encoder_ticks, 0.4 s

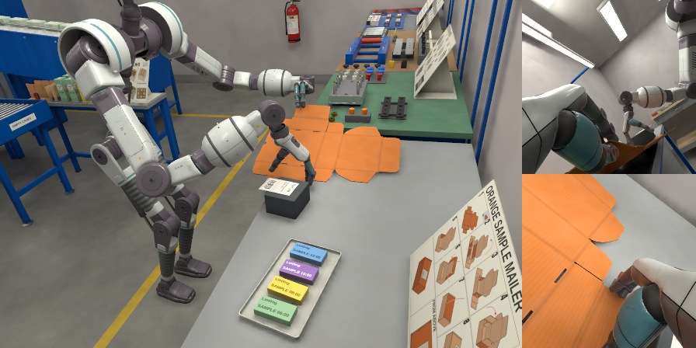R joints 53 20 -31 99 25 -99 32, 709 -113 842, -31 0 -95, 95 1 -31, 118, tips 21 -11 153, 30 127 154, 6 127 154. L joints 33 47 -8 76 144 -84 -96, 621 377 914, 19 -84 -52, -8 51 -86, 0, tips 22 -47 152, 31 -65 154, 7 -65 154. Torso joints 491. Base. Camera 1089 -1250 1565, -34 79 -51, 93 34 -10
2656,2280,1696,3176,2328,918,2412,118,21,-11,153,30,127,154,6,127,154,2426,2584,1958,2909,3687,1088,954,0,22,-47,152,31,-65,154,7,-65,154,491,0,0,2048

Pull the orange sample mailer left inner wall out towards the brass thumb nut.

2652,2282,1698,3182,2332,911,2413,109,21,-4,154,30,121,155,6,128,155,2424,2585,1959,2915,3686,1089,956,0,24,-69,144,30,-53,149,7,-54,148,491,0,0,2048
